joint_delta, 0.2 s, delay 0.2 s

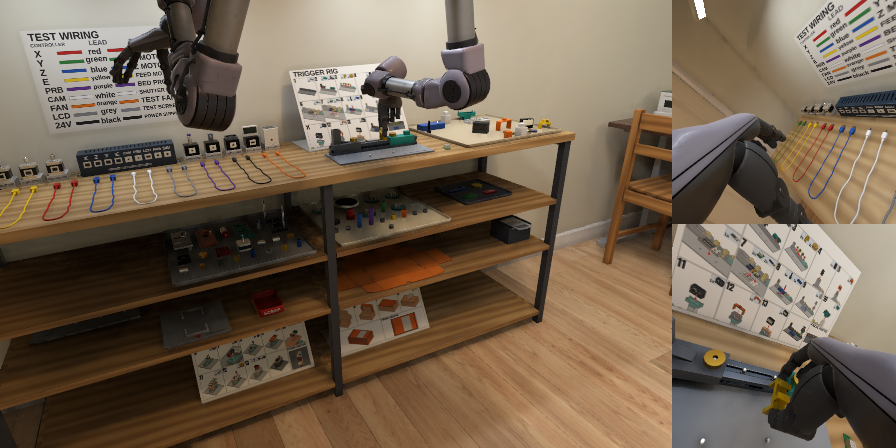R joints -11 7 105 -18 -66 45, 408 -370 925, 0 0 -100, 78 -62 0, 21, tips 14 22 124, 23 70 125, 5 45 63, -12 43 56, -28 40 51. L joints 10 16 130 155 106 -144, 472 334 1141, 12 23 -97, -62 -74 -25, 96, tips 15 12 123, 26 -105 124, 5 -106 125, -16 -106 122, -40 -102 103. Torso joints 701. Base. Camera -711 622 1236, 75 -52 -39, -59 -81 -5

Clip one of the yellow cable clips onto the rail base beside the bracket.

R563476456557537341485t506528491i498471489m500500501r500499501l500500500 L500501501501501501500 B500500500
